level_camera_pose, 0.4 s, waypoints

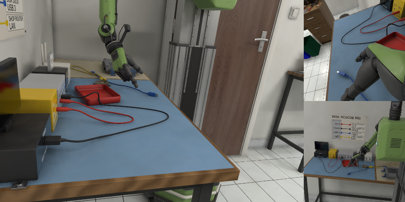R -35 204 851, 72 68 11, -12 28 -95, 67, tips 15 -10 124, 15 100 125, 6 44 74, -10 40 66. Base. Camera 268, 3 33 95, 100 -10 0
R491551463572568511488528405067t500500500i500500500m500500500r500500500 B500500500

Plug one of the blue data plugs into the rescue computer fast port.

R492552463570570511490526404068t500502500i500502499r500500499
